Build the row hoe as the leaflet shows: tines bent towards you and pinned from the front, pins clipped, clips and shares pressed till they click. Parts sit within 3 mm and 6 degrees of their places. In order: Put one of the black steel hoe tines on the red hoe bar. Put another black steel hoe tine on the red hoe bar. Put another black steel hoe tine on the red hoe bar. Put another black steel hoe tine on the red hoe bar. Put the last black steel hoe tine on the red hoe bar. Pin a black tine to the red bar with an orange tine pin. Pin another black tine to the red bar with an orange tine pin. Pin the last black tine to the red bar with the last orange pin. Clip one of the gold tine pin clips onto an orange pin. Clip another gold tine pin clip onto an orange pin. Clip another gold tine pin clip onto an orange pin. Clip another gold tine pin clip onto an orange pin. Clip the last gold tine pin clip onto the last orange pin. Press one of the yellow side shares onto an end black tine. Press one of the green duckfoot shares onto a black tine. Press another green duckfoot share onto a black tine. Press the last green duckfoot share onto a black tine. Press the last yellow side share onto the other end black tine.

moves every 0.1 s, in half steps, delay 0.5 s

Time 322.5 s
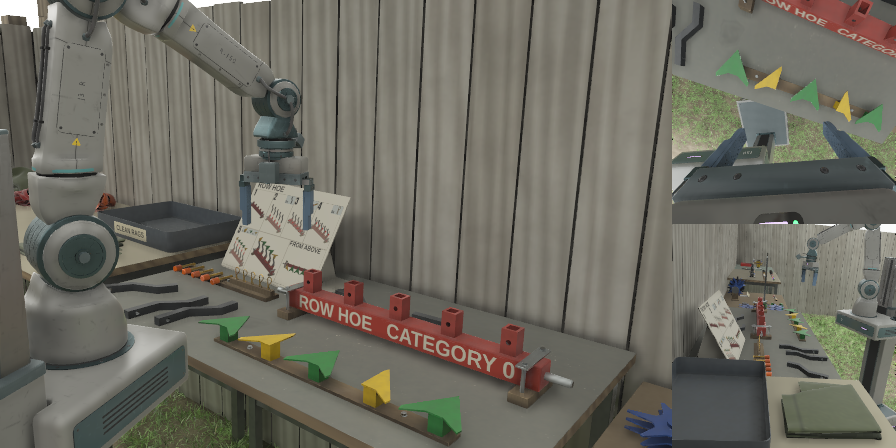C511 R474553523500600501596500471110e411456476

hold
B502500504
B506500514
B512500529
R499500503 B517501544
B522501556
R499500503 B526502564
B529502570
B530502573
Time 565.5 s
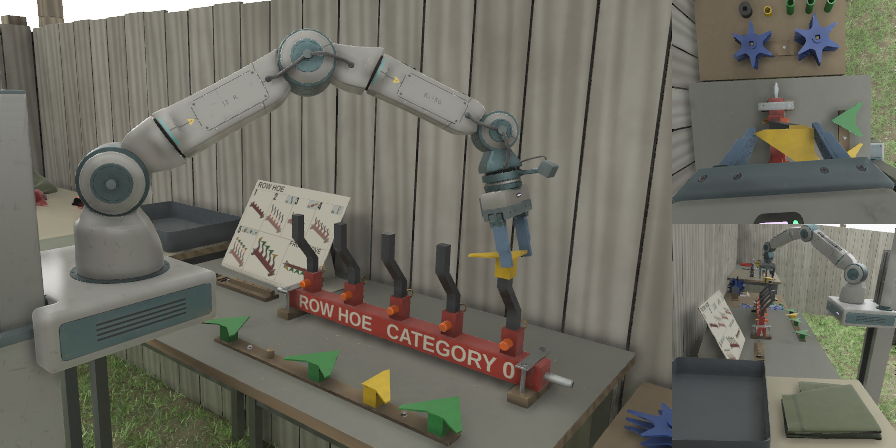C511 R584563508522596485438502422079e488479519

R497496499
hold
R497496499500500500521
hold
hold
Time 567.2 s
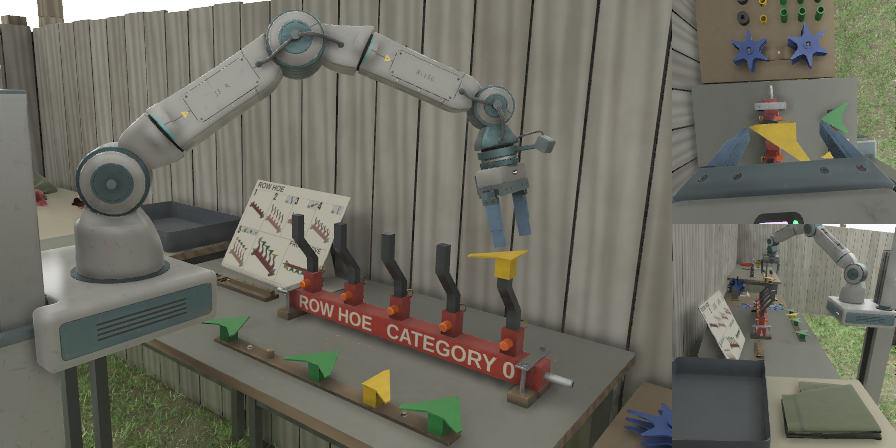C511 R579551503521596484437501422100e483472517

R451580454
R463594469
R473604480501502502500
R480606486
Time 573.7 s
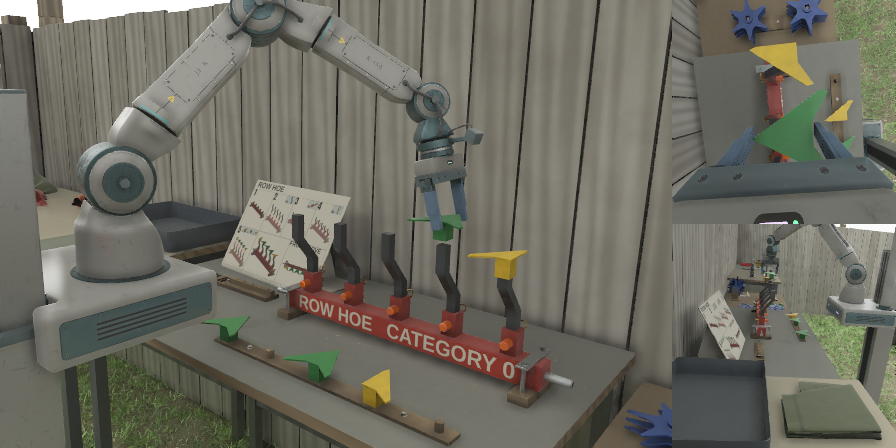C511 R557551529522596486434504425084e464458531

hold
R500502500
R500508500
R500510500
R499510498
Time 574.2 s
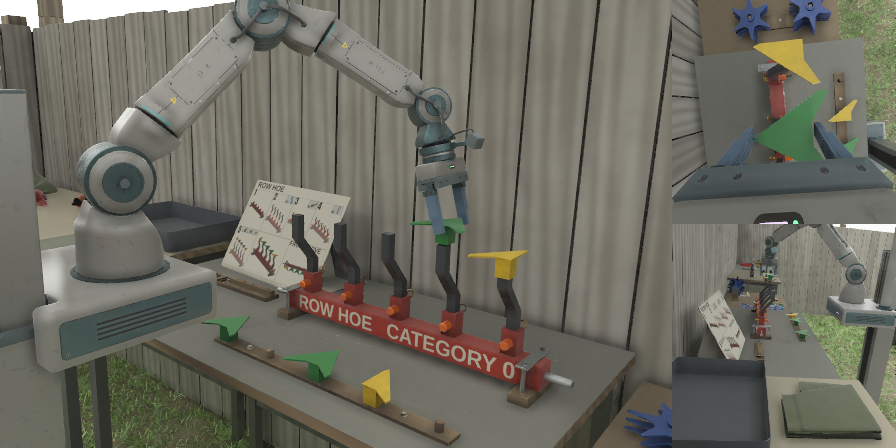C511 R558553530523596486434504425084e466459532

R499510498
R500510500
R501512502
R500510500
R498508501
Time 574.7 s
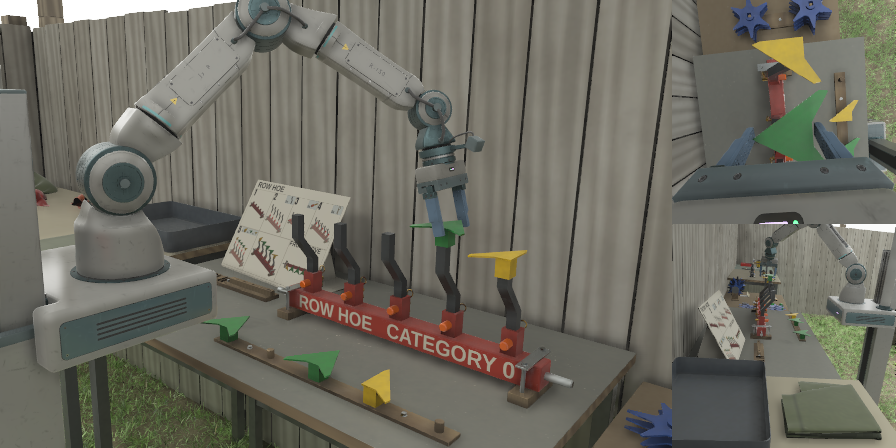C511 R558555530522596486434504425084e466460532

R500508500
R500510500
R500510500
R500510500
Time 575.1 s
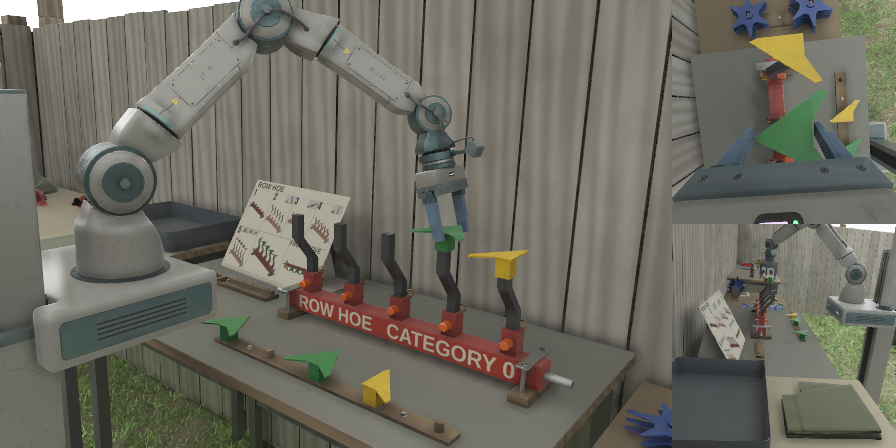C511 R558557530522596486434504425084e467461533

R500510500
R500510500
R500510500
R498510501
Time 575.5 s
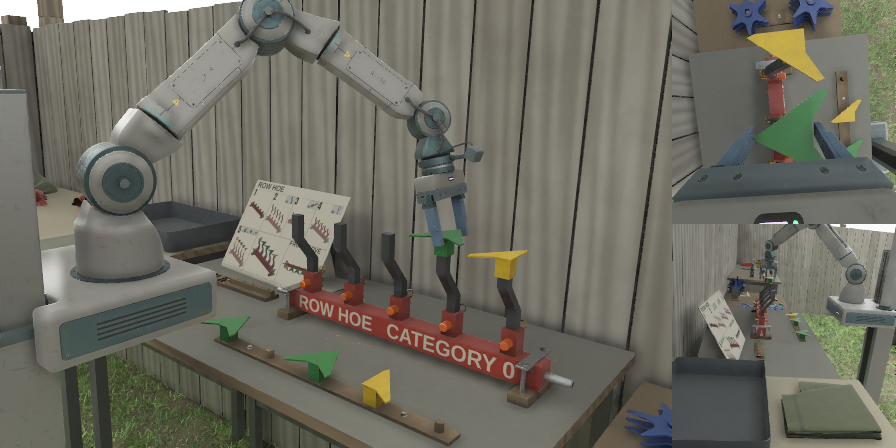C511 R558560530523596486434504425084e468462533

R500510500
R500510500
R500514500
R500520500
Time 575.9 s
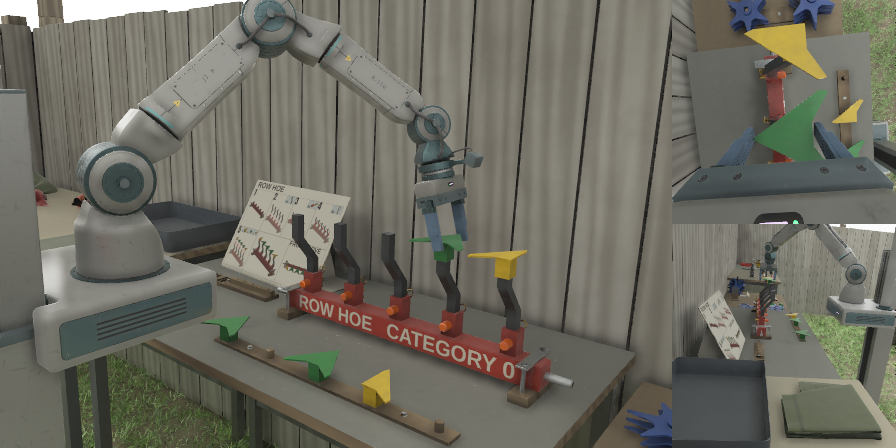C511 R558562530522596486434504425084e469462533

R500524500
R503500501500500500500
hold
hold
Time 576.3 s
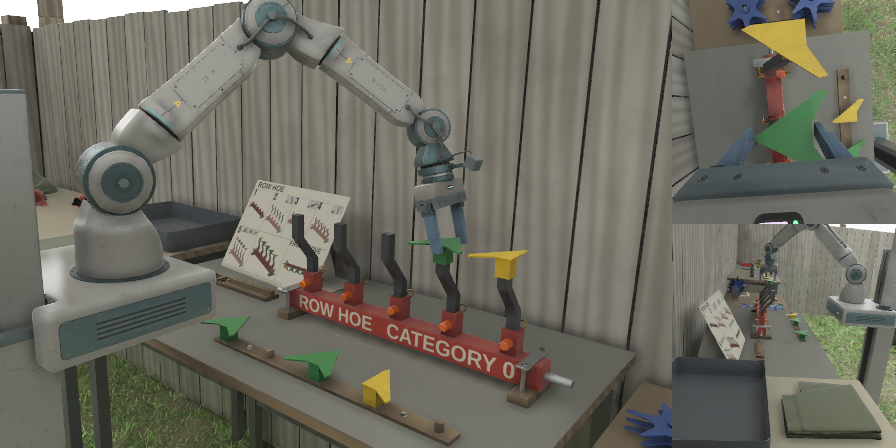C511 R558563530522597485434503425084e469463534

hold
R500500500
hold
hold
